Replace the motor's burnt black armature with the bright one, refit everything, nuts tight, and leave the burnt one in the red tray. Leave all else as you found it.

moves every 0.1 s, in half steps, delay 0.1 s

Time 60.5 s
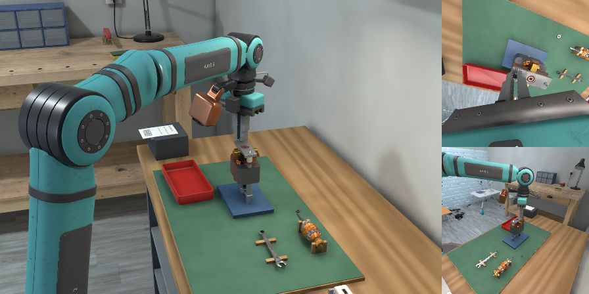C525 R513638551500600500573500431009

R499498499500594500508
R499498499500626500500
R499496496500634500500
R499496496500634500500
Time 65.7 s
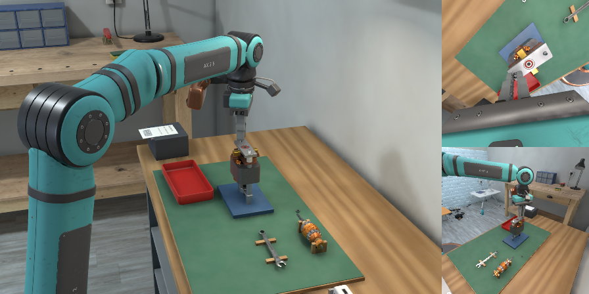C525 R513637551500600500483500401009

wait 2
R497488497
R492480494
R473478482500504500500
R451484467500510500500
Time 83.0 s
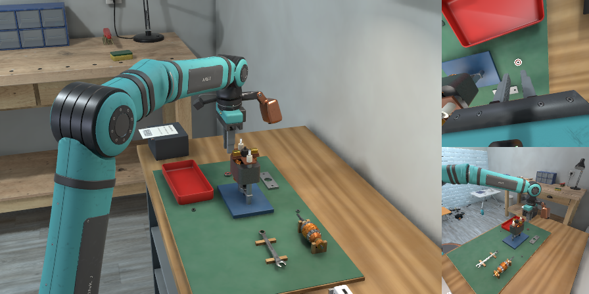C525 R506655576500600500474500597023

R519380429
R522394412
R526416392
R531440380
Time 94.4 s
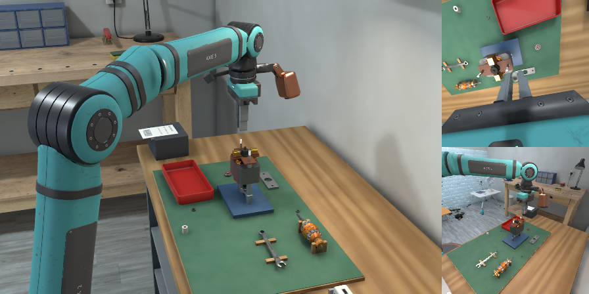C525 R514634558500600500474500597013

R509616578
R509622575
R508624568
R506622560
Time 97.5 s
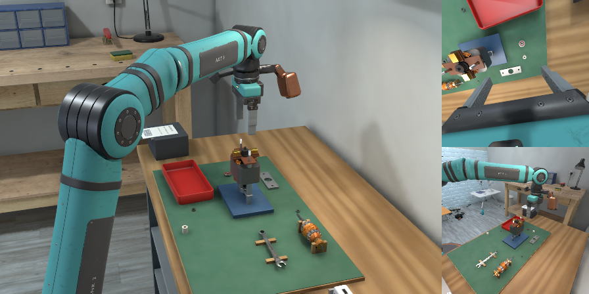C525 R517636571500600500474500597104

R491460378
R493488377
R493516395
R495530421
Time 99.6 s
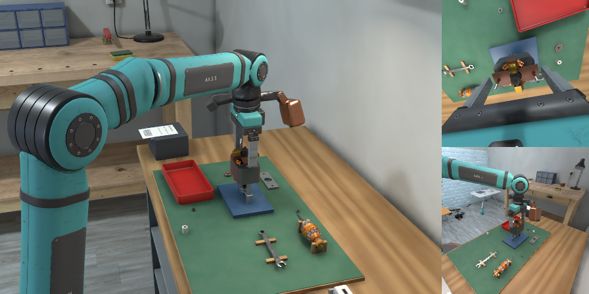C525 R515646542500600500474500597104

R499496499500500500460
R499496499500500500460
R499496499500500500460
R499498499500500500490
R499498499500500500490
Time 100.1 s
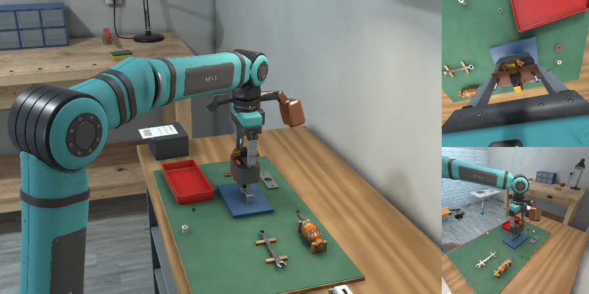C525 R515646543500600500474500597091

R497498497500500500490
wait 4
R499484499
R499470499
R499454499
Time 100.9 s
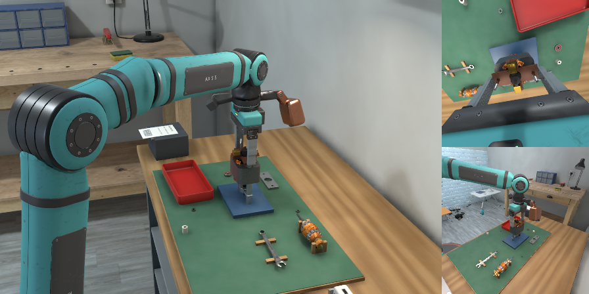C525 R515645543500600500474500597091

R499446496
R499438496
R497434494
R491432487
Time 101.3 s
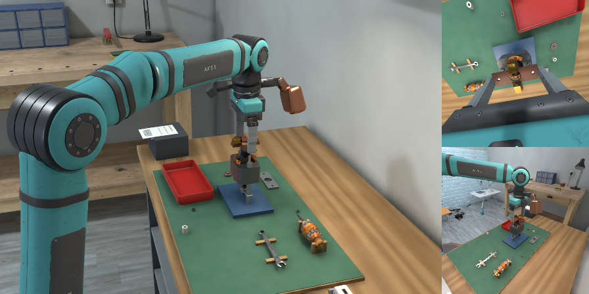C525 R515636542500600500474500597091

R484436477
R475454461
R467480446
R461516433
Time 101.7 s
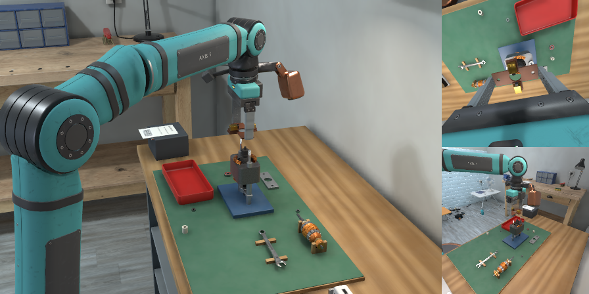C525 R513627538500600500474500597091

R455544424
R453570421
R454586423
R458598430
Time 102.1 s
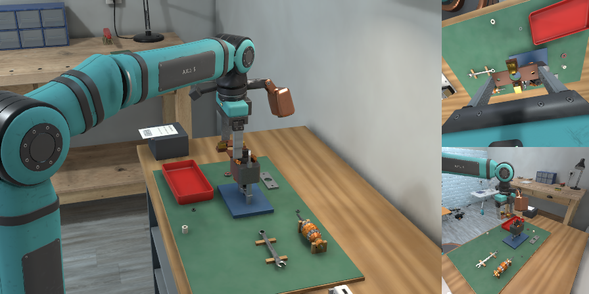C525 R505635525500600500474500597091

R460604436
R464610443
R470612449
R476612459
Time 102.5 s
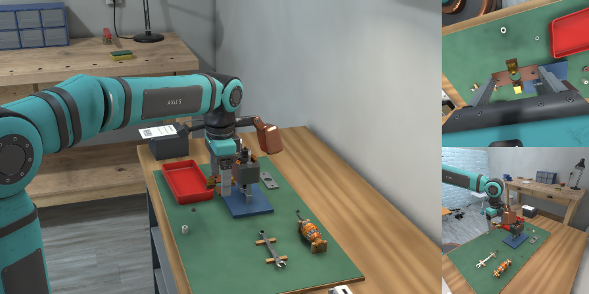C525 R498655514500600500474500597091

R482608468
R487592480
R491574487
R496552493
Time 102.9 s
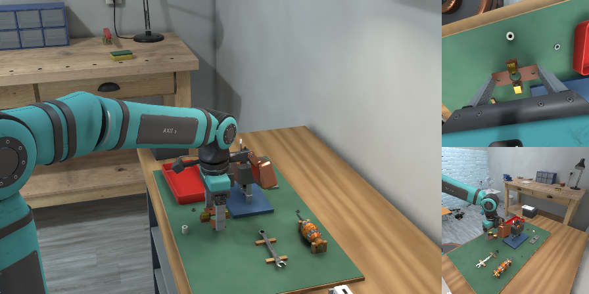C525 R496674509500600500474500597091

R499534496
R500518497
hold
R499498499
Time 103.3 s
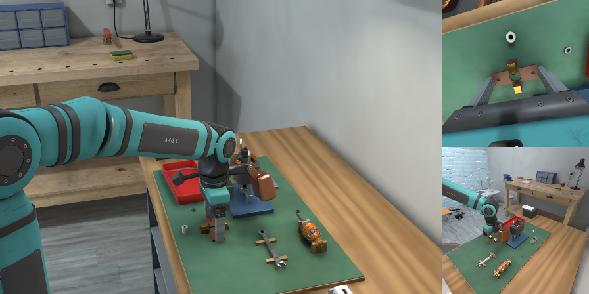C525 R495680509500600500474500597091

hold
hold
R499498499500500500513
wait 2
R499496499
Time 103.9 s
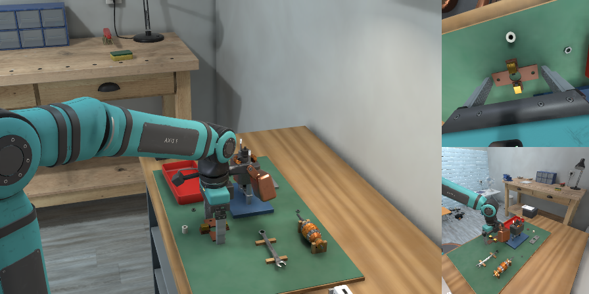C525 R495680509500600500474500597104

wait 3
R499480499
R499460499501500499500
R500434500503502492500
R504420502505504482500
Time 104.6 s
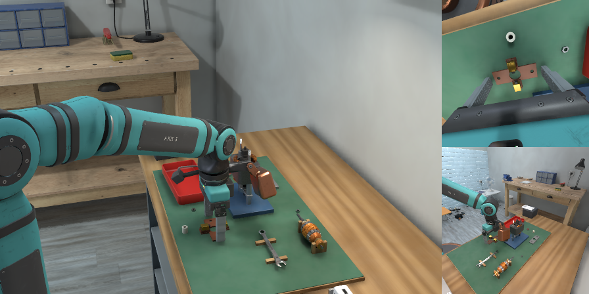C525 R495677509500600500474500597104

R512410508509508462500
R519404515513512443460
R526406522513514428460
R528408528513514423460
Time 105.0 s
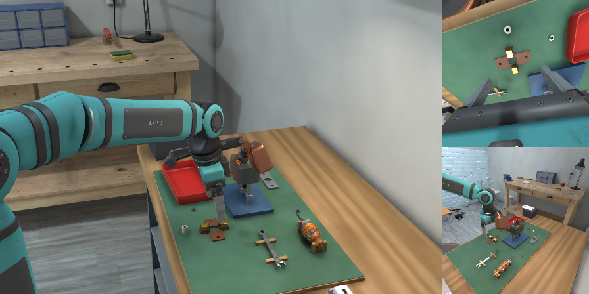C525 R498662510520598504478500598104

R534412537512514421460
R535416544512514421463
R536420551511514420500
R536426557508514420500
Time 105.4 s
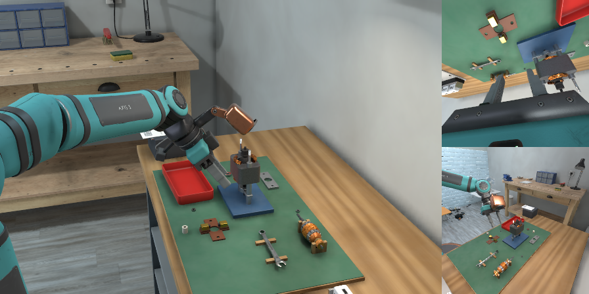C525 R503647516562578507488501599037

R537432561505516420500
R537438567504516418500
R538448574502514419500
R535460577500512426500
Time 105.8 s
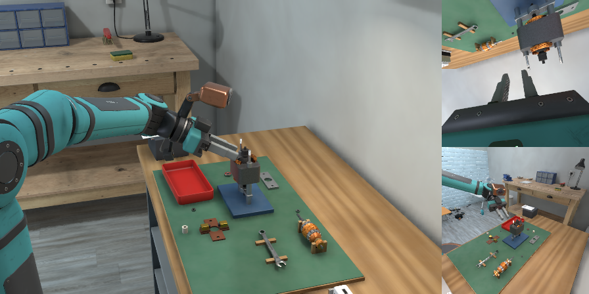C525 R510635527592540502498500600026

R532480574500510443500
R527498562499508460500
R518514538
R509520516
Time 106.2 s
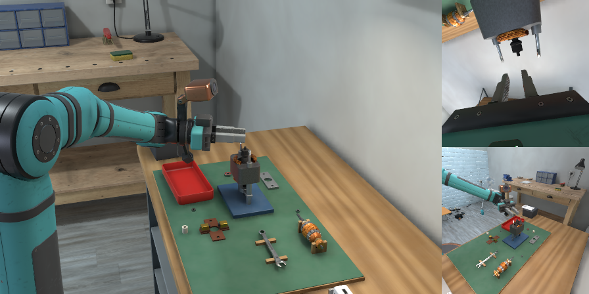C525 R516630540600504496504499600026

R501516501
R499510499
hold
hold
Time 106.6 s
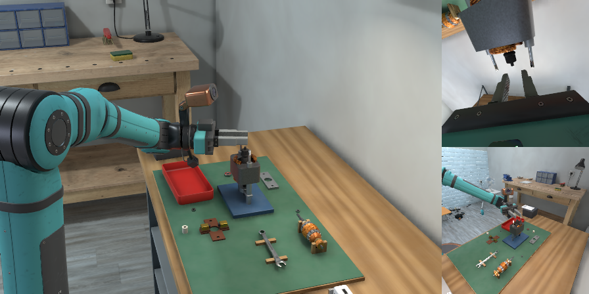C525 R517633542600500495505500600026

hold
hold
R500508497
R499518496
R497530497
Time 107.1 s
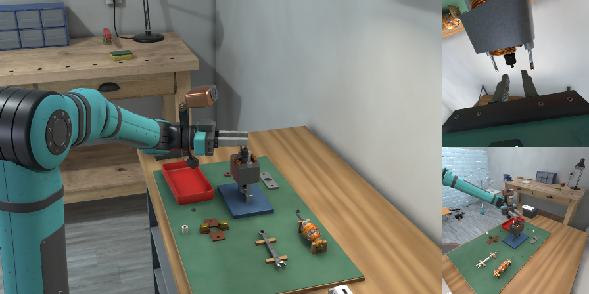C525 R517634543600500495505500600026

R497534497
R499532499
R499524499
hold
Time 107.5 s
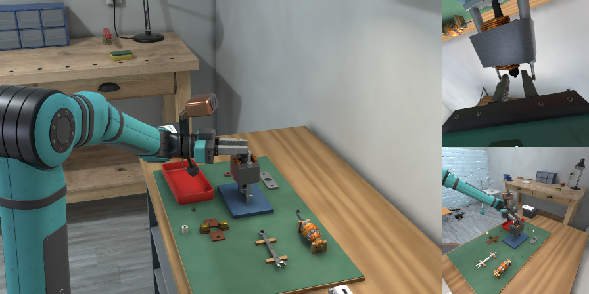C525 R517640542600500495505500600026

hold
hold
R500498497500500500473
hold
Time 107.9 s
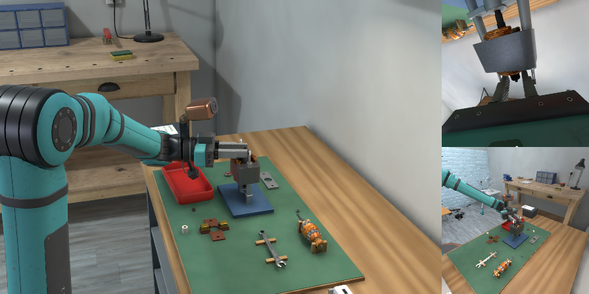C525 R517642542600500495505500600026

hold
hold
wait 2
R499480499
R499460499
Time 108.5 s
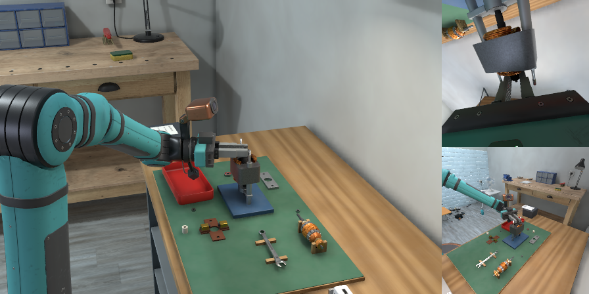C525 R517642542600500495505500600018

R497436497
R497422497
R497416497
R499416499
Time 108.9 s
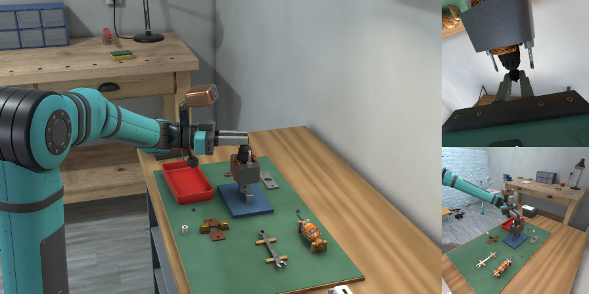C525 R517632542600501495505500600018

R497414497
R499414496
R497414497500502500500
R494418497501504504500
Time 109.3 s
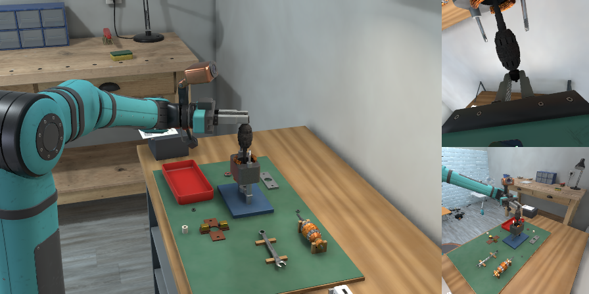C525 R517617542600501495505500600018

R485432498502512514500
R473452497505520526500
R459490500507532540500
R449526498512540551500
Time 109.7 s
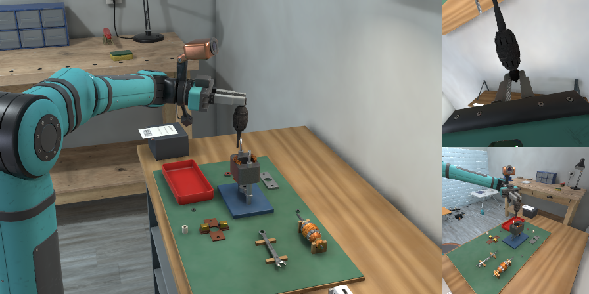C525 R514607542598512487514500599018

R442556499518548562500
R442572499525554566500
R441580500532556568500
R440582503537558567500
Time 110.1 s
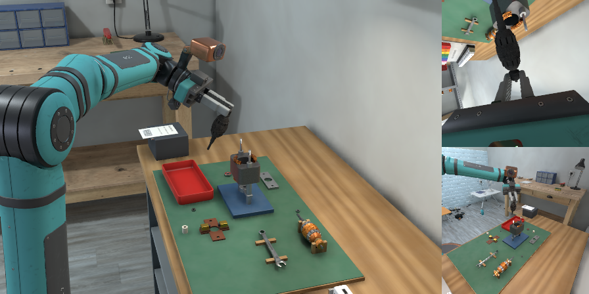C525 R505617542580549464542499591018

R442582504542558564500
R444580507548558559500
R446580512554558553500
R447578513559558549500
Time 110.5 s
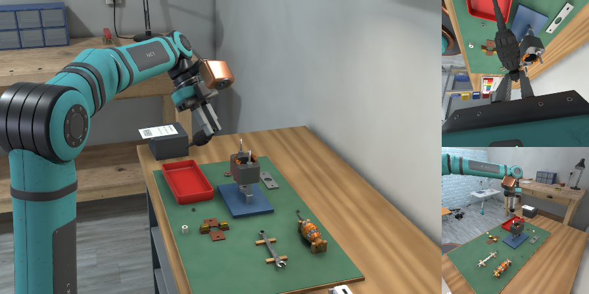C525 R495632544541583461571499571018

R450578516563556545500
R452578519563554540500
R457580518554546529500
R461584514539534519500
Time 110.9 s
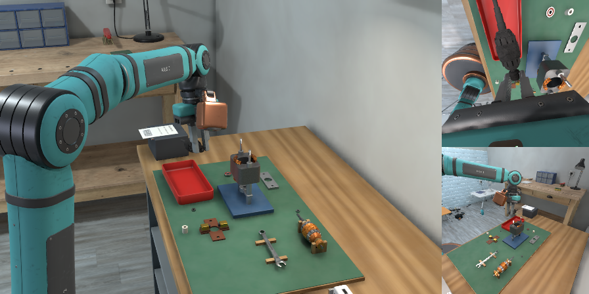C525 R486646547507599487590499543018

R466588510522518509500
R473588506
R483570502
R492548500
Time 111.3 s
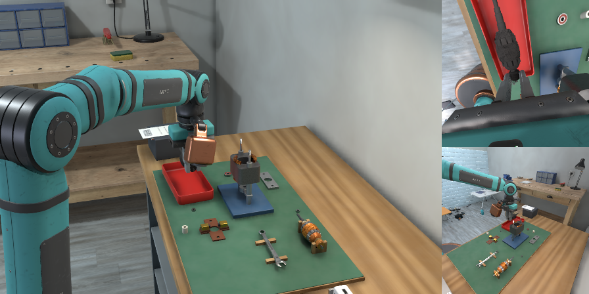C525 R480662549500600500594500533018

R496524498
R497510497
hold
hold
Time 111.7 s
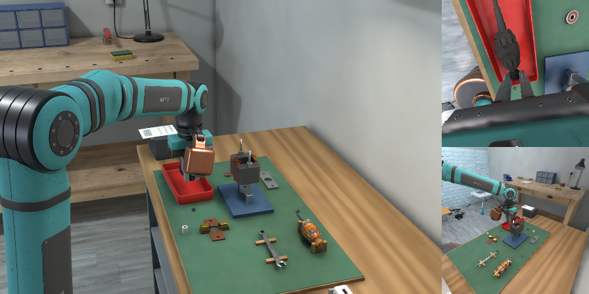C525 R480667549500600500594500533018

hold
R502506496
R503518497
R503528497
R501532499
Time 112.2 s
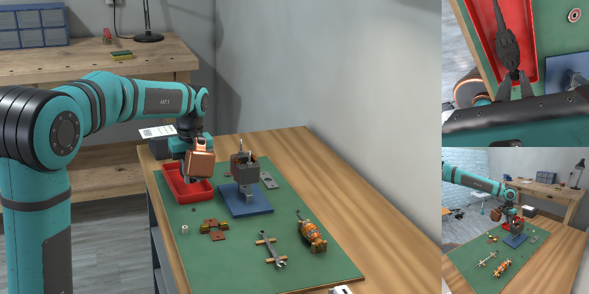C525 R480670549500600500594500533018

R500530497
R500524497
R499512499
R499504499
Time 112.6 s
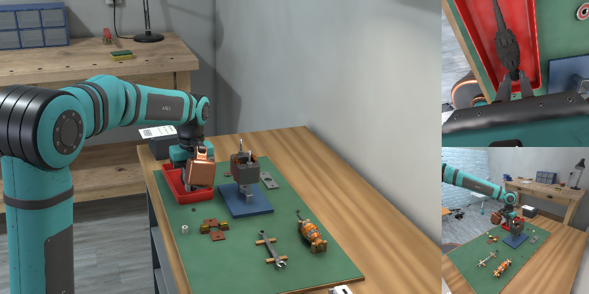C525 R481675549500600500594500533018

hold
hold
R499498499500502500512
hold
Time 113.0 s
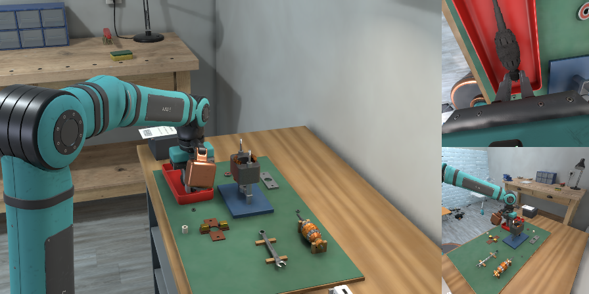C525 R481676549500600500594500533018

R499496499
hold
hold
hold
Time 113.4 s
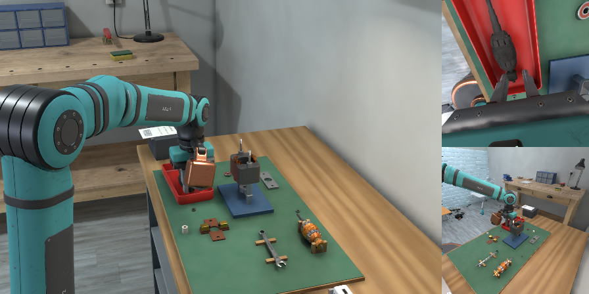C525 R481676549500600500595500532030

hold
hold
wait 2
R497480497
R499460496
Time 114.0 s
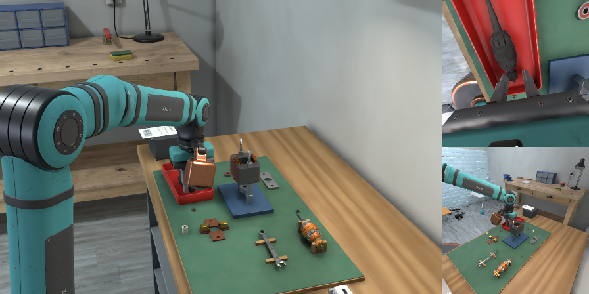C525 R481676549500600500595500532030

R502432493
R510410488501500501504
R527394473
R544386457
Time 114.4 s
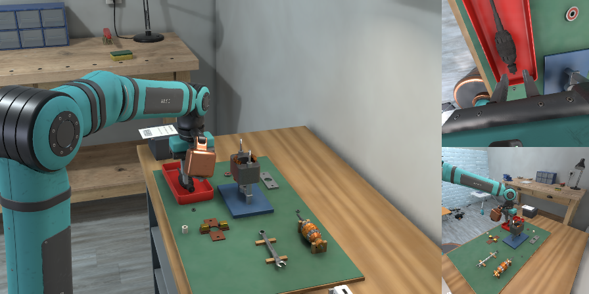C525 R481666548500600500595500532034

R567398436500502500500
R581414423
R595438411499502499500
R601458405499502499500
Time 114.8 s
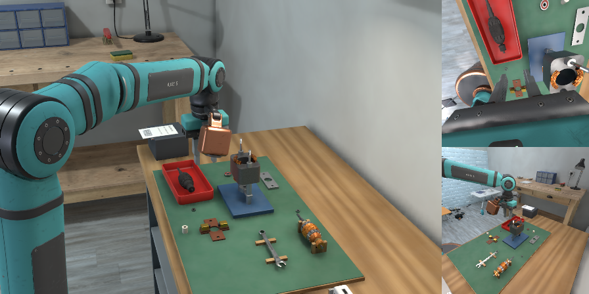C525 R492648539499600500595500531034

R605476401499504499500
R606488400
R608502399
R606510400500504497500
